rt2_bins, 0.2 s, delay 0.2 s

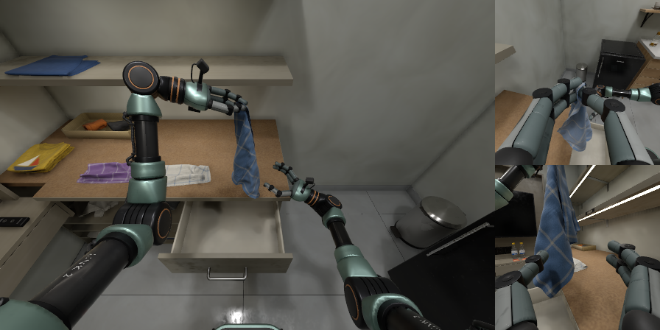R 607 -96 957, 41 87 29, 90 -43 2, 89, tips 0 -53 146, 12 53 147, -12 53 147. L 609 20 1240, 21 -91 -35, -98 -22 -2, 0, tips 0 4 146, 12 -2 147, -12 -2 147. Base. Head 0 45. Camera 136 0 1490, 70 0 -71, 0 -100 0

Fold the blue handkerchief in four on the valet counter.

0 128 129 128 122 131 137 74 128 128 128 128 128 128 128 128 128 122 128 126 127 126 118 255 128 128 128 128 128 128 128 128 128 128 128 128 128 128
